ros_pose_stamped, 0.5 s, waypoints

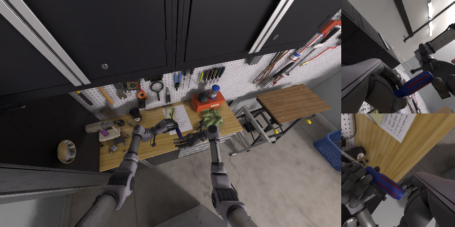R 441 -43 1125, -22 95 23, 3 24 -97, 68, tips 5 4 123, 24 84 124, 5 91 125, -15 91 122, -33 72 109. L 532 -35 1114, 25 -90 -34, -13 32 -94, 17, tips 15 -30 124, 22 -63 125, 5 -62 125, -12 -55 122, -30 -57 109. Base. Head 0 60. Camera 227 0 1825, 50 0 -87, 0 -100 0
right_pose: {position: {x: 0.4413, y: -0.0426, z: 1.1250}, orientation: {x: -0.614, y: -0.099, z: 0.058, w: 0.781}}
right_gripper: {position: 0.0685}
right_thumb: {thumb_x: 0.0053, thumb_y: 0.0042, thumb_z: 0.1231}
right_index: {index_x: 0.0239, index_y: 0.0844, index_z: 0.1243}
right_middle: {middle_x: 0.0050, middle_y: 0.0909, middle_z: 0.1251}
right_ring: {ring_x: -0.0147, ring_y: 0.0912, ring_z: 0.1217}
right_little: {little_x: -0.0333, little_y: 0.0719, little_z: 0.1095}
left_pose: {position: {x: 0.5325, y: -0.0345, z: 1.1138}, orientation: {x: -0.126, y: 0.810, z: -0.569, w: 0.068}}
left_gripper: {position: 0.0175}
left_thumb: {thumb_x: 0.0148, thumb_y: -0.0300, thumb_z: 0.1244}
left_index: {index_x: 0.0219, index_y: -0.0629, index_z: 0.1254}
left_middle: {middle_x: 0.0050, middle_y: -0.0621, middle_z: 0.1253}
left_ring: {ring_x: -0.0115, ring_y: -0.0555, ring_z: 0.1215}
left_little: {little_x: -0.0302, little_y: -0.0573, little_z: 0.1095}
base: {forward: 0.0000, left: 0.0000, turn_left: 0.000}
head: {pan: 0.001, tilt: 1.046}

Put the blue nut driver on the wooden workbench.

right_pose: {position: {x: 0.4264, y: -0.1112, z: 1.1335}, orientation: {x: -0.612, y: -0.100, z: 0.058, w: 0.782}}
right_gripper: {position: 0.0710}
right_thumb: {thumb_x: 0.0054, thumb_y: 0.0047, thumb_z: 0.1233}
right_index: {index_x: 0.0239, index_y: 0.0899, index_z: 0.1252}
right_middle: {middle_x: 0.0050, middle_y: 0.0906, middle_z: 0.1250}
right_ring: {ring_x: -0.0142, ring_y: 0.0904, ring_z: 0.1214}
right_little: {little_x: -0.0353, little_y: 0.0818, little_z: 0.1104}
left_pose: {position: {x: 0.5266, y: -0.0012, z: 1.1125}, orientation: {x: -0.136, y: 0.824, z: -0.546, w: 0.065}}
left_gripper: {position: 0.0026}
left_thumb: {thumb_x: 0.0181, thumb_y: -0.0491, thumb_z: 0.1184}
left_index: {index_x: 0.0209, index_y: -0.0514, index_z: 0.1218}
left_middle: {middle_x: 0.0050, middle_y: -0.0555, middle_z: 0.1226}
left_ring: {ring_x: -0.0116, ring_y: -0.0543, ring_z: 0.1211}
left_little: {little_x: -0.0304, little_y: -0.0572, little_z: 0.1095}
head: {pan: 0.001, tilt: 1.045}
